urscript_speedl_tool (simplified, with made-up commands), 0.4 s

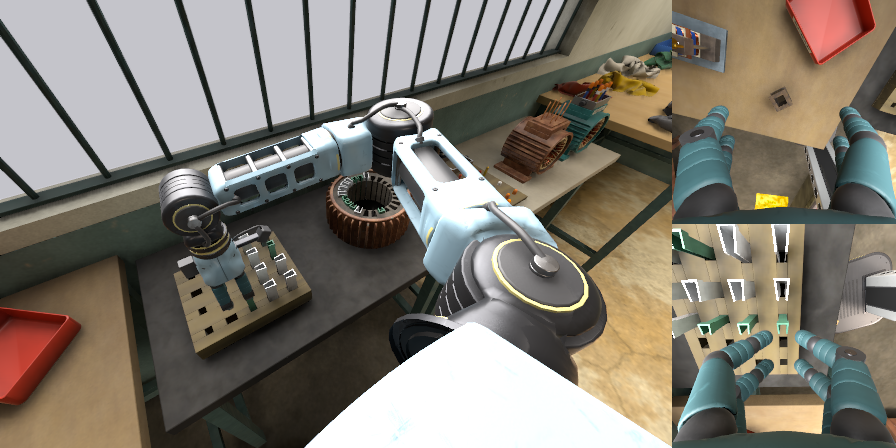R -188 464 271, 0 100 0, 53 0 -85, 22, tips 19 -19 131, 19 19 131, -19 20 132, -19 -20 132. L -538 304 -2, 0 100 0, 66 0 75, 112, tips 19 66 131, 19 -66 131, -19 -66 131, -19 66 131. Base. Head -49 46. Camera 591, 0 72 69, 100 0 0

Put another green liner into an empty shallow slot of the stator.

right: speedl(in_tool([-0.001, 0.001, 0.048, 0.00, 0.00, 0.00]), a=5)
right: rq_move(205)
right: set_thumb([0.000, 0.000, 0.000])
right: set_index([0.000, 0.000, 0.000])
right: set_middle([0.000, 0.000, 0.000])
right: set_ring([0.000, 0.000, 0.000])
left: speedl(in_tool([0.000, 0.000, 0.000, 0.00, 0.00, 0.00]), a=5)
left: rq_move(0)
left: set_thumb([0.000, 0.000, 0.000])
left: set_index([0.000, 0.000, 0.000])
left: set_middle([0.000, 0.000, 0.000])
left: set_ring([0.000, 0.000, 0.000])
set_base([0.000, 0.000, 0.000])
set_head([0.00, 0.00])
